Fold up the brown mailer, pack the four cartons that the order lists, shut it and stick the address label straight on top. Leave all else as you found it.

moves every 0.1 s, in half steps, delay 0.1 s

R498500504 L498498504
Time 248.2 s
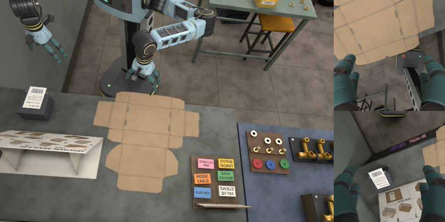C562 R399693411500600500591500460112t519434631i519566631m481566631r481434631e378651484 L497703392500600500409500540112t519566631i519434631m481434631r481566631e555661440

R498496504 L498496504
R498488504e504492497 L498488504e496488498
R498474504e502478496 L499474502e498476499
R500462504e501462498 L501460503e498460499
R500450504e504452497 L500448504e496450498
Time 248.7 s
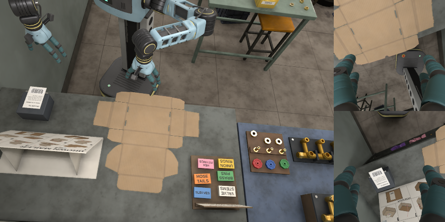C562 R399690411500600500591500460112t519434631i519566631m481566631r481434631e378647484 L497701392500600500409500540112t519566631i519434631m481434631r481566631e555658440

R498438504e506448496 L500438504e496444498
R498432504e508446497 L498432504e495442497
R498438504e506448496 L499436502e495444497
R500444504e504450497 L498442504e496446498
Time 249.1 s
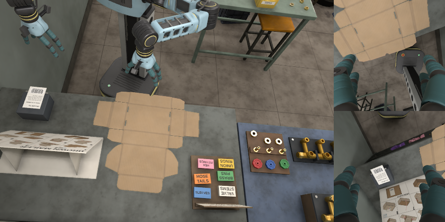C562 R399680411500600500591500460112t519434631i519566631m481566631r481434631e379638484 L497690392500600500409500540112t519566631i519434631m481434631r481566631e555649440

R498450504e502450496 L498448504e496448498
R498448504e502450496 L498448504e496446498
R498446504e504448497 L499446502e496446498
R500444504e504448497 L498444504e496446498
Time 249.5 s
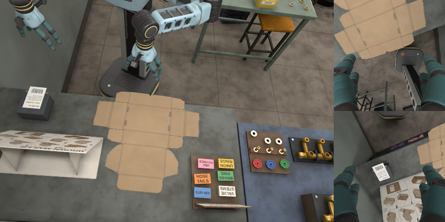C562 R399670411500600500591500460112t519434631i519566631m481566631r481434631e379629484 L497680392500600500409500540112t519566631i519434631m481434631r481566631e555639440

R500444504e504448497 L498444504e496446498
R500446504e502450496 L498446504e496446498
R498448504e502450496 L498446504e496446498
R498446504e502450496 L498446504e496446498
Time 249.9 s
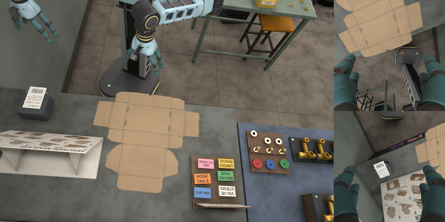C562 R399661411500600500591500460112t519434631i519566631m481566631r481434631e379620484 L497671392500600500409500540112t519566631i519434631m481434631r481566631e555630440

R498446504e504448497 L500446504e498446499
R498446504e504448497 L501444503e498446499
R500446504e504448497 L501446503e496446498
R500450504e501450498 L498448504e496446498
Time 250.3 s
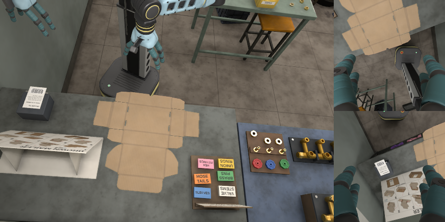C562 R399653411500600500591500460112t519434631i519566631m481566631r481434631e379610484 L497663392500600500409500540112t519566631i519434631m481434631r481566631e555621440

R498456504e499452497 L498456504e499448497
R498468504e497464496 L498466504e499460497
Re499480497 Le498476499
hold
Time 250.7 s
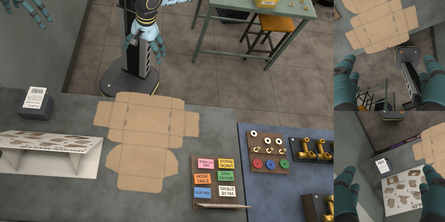C562 R399646411500600500591500460112t519434631i519566631m481566631r481434631e378603484 L497656392500600500409500540112t519566631i519434631m481434631r481566631e556614440

hold
hold
B501502502
B505509508
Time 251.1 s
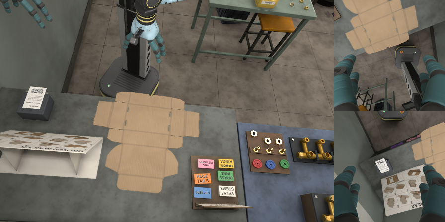C562 R399646411500600500592500460112t519434631i519566631m481566631r481434631e378603484 L497656392500600500408500540112t519566631i519434631m481434631r481566631e556614440

B510520518
B515531528
B519540537
B522547543
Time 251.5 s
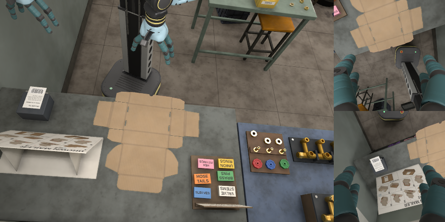C562 R417646396500600500594500467112t519434631i519566631m481566631r481434631e392603466 L516655385500600500406500533112t519566631i519434631m481434631r481566631e572614437

B524552548
R501496507 B525555550
B525555551
B524553549
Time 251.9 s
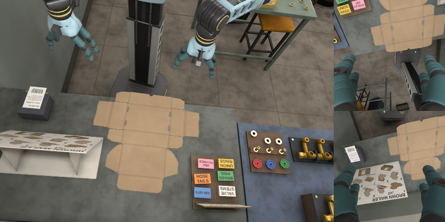C562 R457646370500600500598500482112t519434631i519566631m481566631r481434631e420603437 L557656374500600500402500518112t519566631i519434631m481434631r481566631e603614435

B523549545
B520542539
B516534531
B511524522
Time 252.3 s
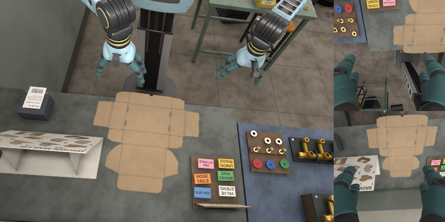C562 R491646354499600500600501494112t519434631i519566631m481566631r481434631e445603417 L590656371499600500400499506112t519566631i519434631m481434631r481566631e627614437

B507513513
hold
hold
hold
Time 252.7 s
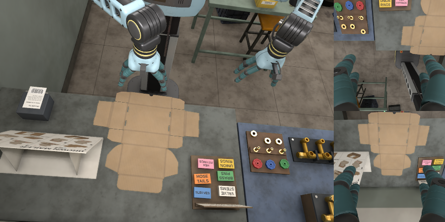C562 R497645353499600500600501496112t519434631i519566631m481566631r481434631e449603413 L595656371500600500400500504112t519566631i519434631m481434631r481566631e631614437

hold
hold
hold
hold
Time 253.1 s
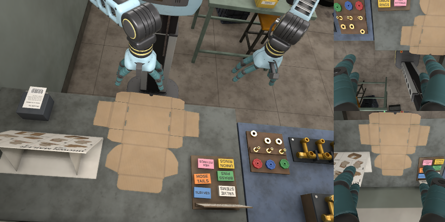C562 R497646352499600500600501496112t519434631i519566631m481566631r481434631e450603413 L595656371500600500400500504112t519566631i519434631m481434631r481566631e631614437

hold
hold
hold
hold
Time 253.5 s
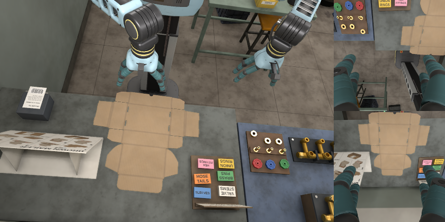C562 R496646353500600500600500496112t519434631i519566631m481566631r481434631e450603413 L595655371500600500400500504112t519566631i519434631m481434631r481566631e631614437

hold
hold
R498500504
R506508507501494494500
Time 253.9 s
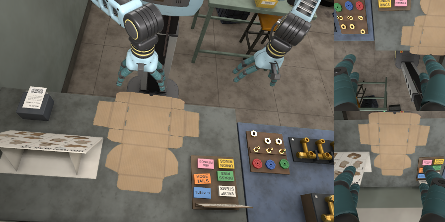C562 R497646353499600500600501496112t519434631i519566631m481566631r481434631e450603413 L595656371500600500400500504112t519566631i519434631m481434631r481566631e631614437

R525524512504484482500
R553544519509470467500
R582560528513458449500e482550482
R606566542514450429500e472562480
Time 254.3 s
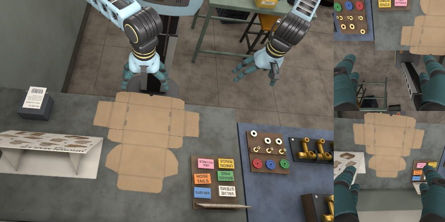C562 R503651354511599504599489507112t519434631i519566631m481566631r481434631e448608411 L595656371500600500400500504112t519566631i519434631m481434631r481566631e631614437

R626560556513446409500e460576481
R641538567509448389500e452594484
R640510569501458372500e446608488
R625476559495478362500e440626496
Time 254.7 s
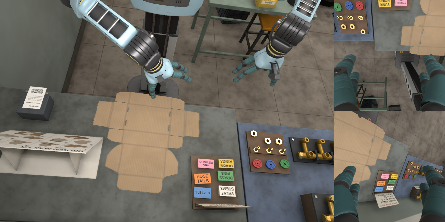C562 R526660364556580521573440533112t519434631i519566631m481566631r481434631e441622408 L595656371500600500400500504112t519566631i519434631m481434631r481566631e631614437

R595444534490504358500e432640512
R554426499487536363500e430646526
R504430455491566379500e430646544
R456456415498594406500e435638558
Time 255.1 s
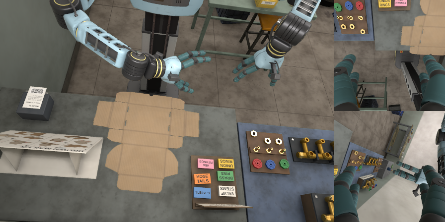C562 R543650368597517515510408538112t519434631i519566631m481566631r481434631e430644411 L595656371500600500400500504112t519566631i519434631m481434631r481566631e632614437

R422500385513610440500e448626564
R399554372530614474500e465612563
R389606379549608504500e481598558
R388652405565592526500e495586553
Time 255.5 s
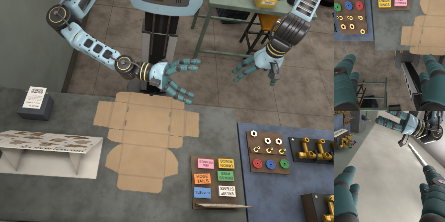C562 R529651345585488449501403525112t519434631i519566631m481566631r481434631e422663421 L595655371500600500400500504112t519566631i519434631m481434631r481566631e631614437

R394686448579572544500e505578549
R402702497587548555500e510574549
R406696548589522560500e512568550
R408672591585492558500e509564555
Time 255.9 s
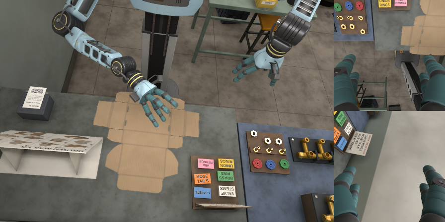C562 R513680338562531428526405482112t519434631i519566631m481566631r481434631e423675430 L595656371500600500400500504112t519566631i519434631m481434631r481566631e631614437

R403632620573466552500e505558560
R400586627556446540500e500552564
R398546622536434526500e497542563
R401516610521432512500e494534559
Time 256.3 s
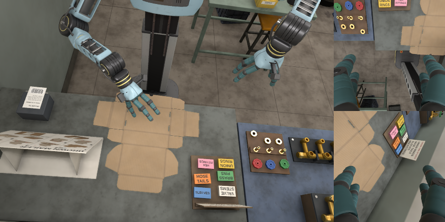C562 R494703359557573463560432458112t519434631i519566631m481566631r481434631e422684441 L595656371500600500400500504112t519566631i519434631m481434631r481566631e631614437

R408500600507434503500e492526554
R416492588499438497500e493520548
R426488580496444494500e494516541
R438486570494452493500e495512533
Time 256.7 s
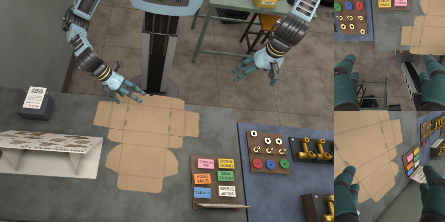C562 R481703373565574484571433478112t519434631i519566631m481566631r481434631e420688451 L595656371500600500400500504112t519566631i519434631m481434631r481566631e631614437

R450488558494462493500e497508525
R462490542494472493500e498506519
R476494526495482496500e500502509
R489496515
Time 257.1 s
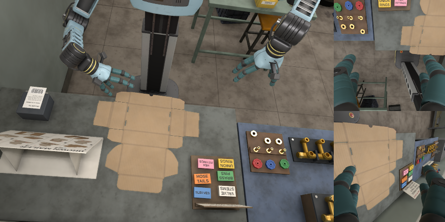C562 R473701382570571496571430495112t519434631i519566631m481566631r481434631e420690455 L595656371500600500400500504112t519566631i519434631m481434631r481566631e631614437

R497498507500496500500
hold
hold
hold
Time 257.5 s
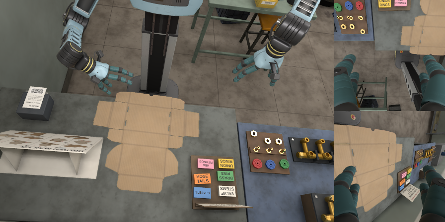C562 R472701383571571498571429498112t519434631i519566631m481566631r481434631e420690455 L595656371500600500400500504112t519566631i519434631m481434631r481566631e631614437

hold
R498498504
hold
R498498504
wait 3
L490504502501504503500
L471514501501512512500
L442528501502524523500
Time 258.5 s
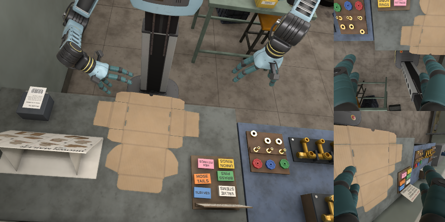C562 R472701384571571498571429498112t519434631i519566631m481566631r481434631e420690455 L593656371498600501400498506112t519566631i519434631m481434631r481566631e631614437

L409542501504536537500
L376552505506546552500e487514472
L345558510505552569500e483518465
L318556515501550582500e481528460
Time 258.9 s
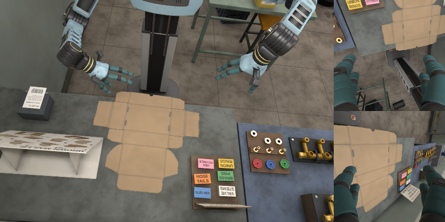C562 R472701384571571498571429498112t519434631i519566631m481566631r481434631e420690455 L574665371473596508409471529112t519566631i519434631m481434631r481566631e629616432

L296550518496544598500e480540457
L288540517491532607500e476550453
L293532512490514610500e472560451
L310528507492494605500e474572457
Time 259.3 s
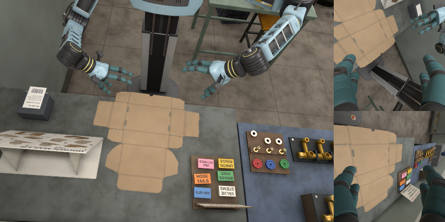C562 R472701384571571498571429498112t519434631i519566631m481566631r481434631e420690455 L537672374427566517447430548112t519566631i519434631m481434631r481566631e625623424

L334540501494474592500e471582459
L361566494500454571500e472586467
L388606493508440544500e467592471
L412650489516430512500e461598475
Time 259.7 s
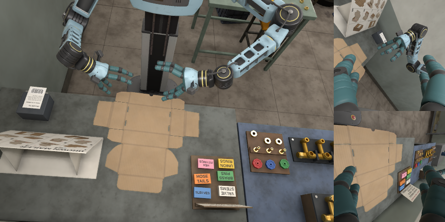C562 R472701384571571498571429498112t519434631i519566631m481566631r481434631e420690455 L511680373404527499475412541112t519566631i519434631m481434631r481566631e620637417

L427658459521422483500
L439634414526416468500
L457598382532408466500
L481576378538402472500e414608490
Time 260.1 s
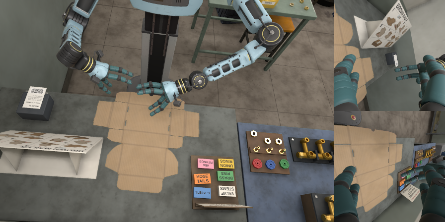C562 R472701384571571498571429498112t519434631i519566631m481566631r481434631e420690455 L500704359417540461452413512112t519566631i519434631m481434631r481566631e609653413

L507574397547398476500e413610505
L533582430558400476500e414606517
L552594469566402478500e415600526
L564604510572408479500e419590535
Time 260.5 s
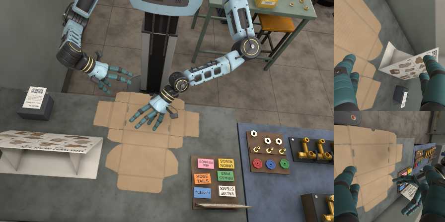C562 R472701384571571498571429498112t519434631i519566631m481566631r481434631e420690455 L505720344459570441452429449112t519566631i519434631m481434631r481566631e595670414

L567608545575416478500e424580539
L565604573577428479500e429568542
L559594595577438479500e436558541
L550580604571448481500e444548540
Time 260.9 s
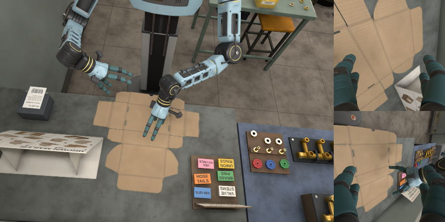C562 R472701384571571498571429498112t519434631i519566631m481566631r481434631e420690455 L515736354485592463472460413112t519566631i519434631m481434631r481566631e584683421

L540564601563458484500e452538535
R501498503 L531548592553468486500e460528528
L522534575543478489500e470520521
L514520551528486491500e478512514
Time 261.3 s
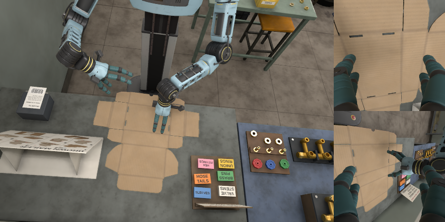C562 R472701384571571498571429498112t519434631i519566631m481566631r481434631e420690455 L521746371498600496491495401112t519566631i519434631m481434631r481566631e577688427

L509510528516492494500
hold
hold
hold
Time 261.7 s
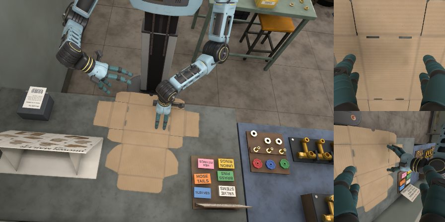C562 R472701384571571498571429498112t519434631i519566631m481566631r481434631e420690455 L521747373500600500493500400112t519566631i519434631m481434631r481566631e576689427

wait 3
L503498504
hold
L503498504
hold
hold
R496524494t500509500i500491500m500491500r500509500 L502514501t500498501i500502501m500502501r500498501
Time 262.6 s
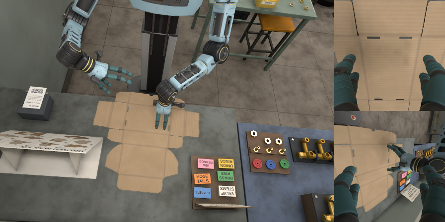C562 R472701384571571498571429498112t519434631i519566631m481566631r481434631e420690455 L522747374500600500493500400112t519566631i519434631m481434631r481566631e576689428

R492548485t500512500i500488500m500488500r500512500 L500530500t500491503i500513504m500513504r500487504
R487566476t500511500i500489500m500489500r500511500 L500542500499500502500t500496500i500504500m500504500r500496500
R485570475t500511500i500489500m500489500r500511500 L500546500t500492502i500514503m500514503r500486503
R486572473t500511500i500489500m500489500r500511500 L500548500t500502498i500497498m500497498r500503498
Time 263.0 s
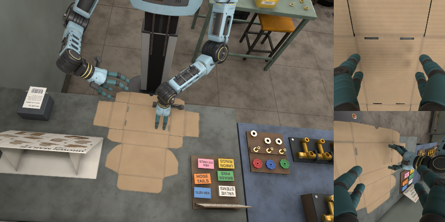C562 R470710380571570498570429498089t519448631i519553632m481553631r481447632e421690455 L521753373500600500493500400101t519559633i519442633m481442633r481558633e575690428

R485572475t500511500i500489500m500489500r500511500 L502546501t500493501i500511502m500511502r500489502
R485572475t500511500i500490500m500489500r500510500 L501540503t500504499i500494498m500494498r500506498
R487572476t500511500i500489500m500489500r500511500 L502530505t500504499i500494498m500494498r500506498
R485570475t500511500i500489500m500489500r500511500 L506518516t500505498
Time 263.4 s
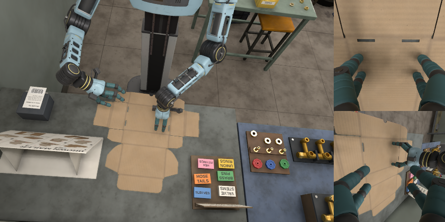C562 R467723375571570498570429498062t519463631i519540632m481540632r481460632e423691453 L521760373500600500493500400102t519560632i519442633m481442633r481558633e573690428

R485570475499502502500t500506500i500489500m500489500r500511500 L510508529
R486570473t500505499i500495499m500495499r500505499 L514504540500498500500i500497499m500497499r500503499
R487568476t500504499i500494499m500495499r500506499 L514504544i500497499m500497499r500503499
R493548483t500504499i500495499m500495499r500505499 L513504533i500497499m500497499
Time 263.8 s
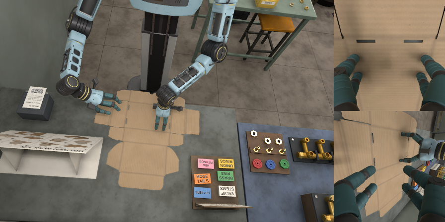C562 R464736370571570498570429497043t519471631i519530631m481530631r481470631e426691448 L523761379500600500494500400106t519562631i519439632m481439632r481561632e576692432

Rt500510498i500485497m500485497r500515497 L508504520i500497498m500497498
Rt500502500i500496500m500496500r500504500 Li500497498m500497498
Rt500498501i500502501m500502501r500498501 Li500497499m500497499r500502499
Li500497499
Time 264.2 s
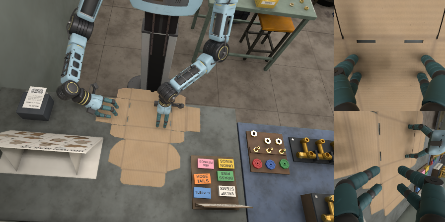C562 R464738369571571498571429497033t519475630i519524630m481524630r481476630e427690447 L523761380500600500494500400108t519563631i519438631m481438631r481562631e578693433

R501498503 L503502504
Ri500502500m500502500 Lt500499501
Li500498500
R504498502
hold
Li500499500
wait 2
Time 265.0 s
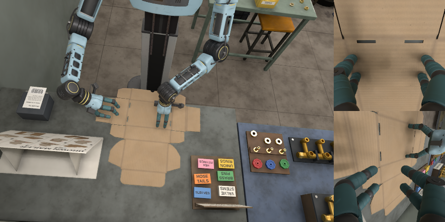C562 R464738369571571497571429497039t519473631i519528631m481528631r481473631e427690447 L523761380500600500494500400110t519563631i519437631m481437631r481563631e578693433

R502506501 L504502506t500498500i500500501m500499500
R502514501 L504502511i500501500
R502520501 L507502519
R501522503 L508502526500498500500r500500501
R503522504 L511502536r500500501
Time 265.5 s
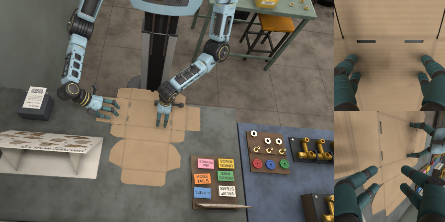C562 R464741369571571498571429497039t519472631i519528631m481528631r481473631e427691447 L524761382500600500494500400108t519562631i519437631m481437631r481563631e579694435

R503522504 L514502544500498500500r500499500
R504522502 L514502549500498500500m500499500r500499500
R502522501 L516502550500498500500m500500501
R502522501 L514502544m500501500r500499500
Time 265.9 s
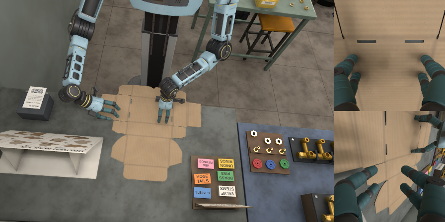C562 R464746369571571498570429497039t519472631i519528631m481528631r481473631e429691446 L526761390500600499495499400108t519562631i519437631m481437631r481563631e584696439

R501524503 L511502536500498500500
R501524503 L509502527i500501501
R501522503 L507502519
R501514503
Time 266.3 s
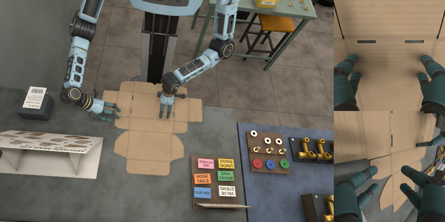C562 R464750369571571497571429497039t519472631i519528631m481528631r481473631e430691445 L527761394499600499496499400108t519562631i519438631m481438631r481563631e587696442

Lt500500501
hold
hold
Lr500498501
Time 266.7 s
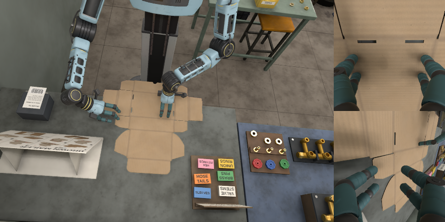C562 R464751369571571497571429497039t519472631i519528631m481528631r481473631e430691445 L527761395500600500496500400108t519562632i519438631m481438631r481562631e587697442

Lt500499500i500501500r500499501
R502506501 L503500504496498500500
R502514501 L505500504489498499500r500499500
R504522500 L504498506482500500500m500501501
R507524499 L503498508478500500500
